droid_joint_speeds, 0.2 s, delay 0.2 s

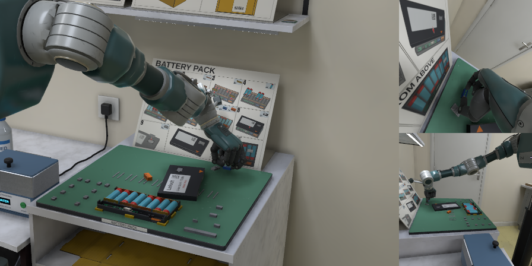R joints 56 14 -58 36 20 -92 116, 649 -265 22, -1 1 -100, -10 -99 0, 10, tips 17 29 107, 18 63 108, 6 44 64, -10 41 57, -21 41 52. Torso joints 834. Base. Camera -780 -726 677, 88 34 -34, 37 -93 4

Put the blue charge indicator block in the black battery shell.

[-0.09, 0.36, -0.19, 0.73, 0.03, 0.11, -0.56, 1.00, 0.000, 0.000, 0.000, 0.000, 0.000, 0.000, 0.000, 0.000, 0.000, 0.000, 0.000, 0.000, 0.000, 0.000, 0.000, 0.004, 0.000, 0.000, 0.00]
